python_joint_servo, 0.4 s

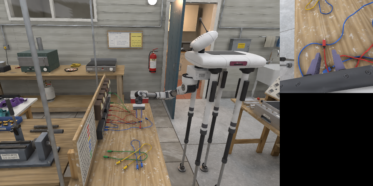R joints 78 56 -85 109 -86 83 -58, 677 -14 82, 4 66 -75, 100 -6 0, 32. Torso joints 675. Base. Camera 806 1383 889, -9 -92 -37, -100 9 1
arm.servo_j([1.357, 0.981, -1.484, 1.906, -1.500, 1.452, -1.020])
arm.gripper.move(0.032)
torso.move(0.675)
base.move(0.000, 0.000, 0.000)

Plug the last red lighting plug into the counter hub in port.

arm.servo_j([1.367, 0.916, -1.584, 1.973, -1.634, 1.353, -0.898])
arm.gripper.move(0.021)
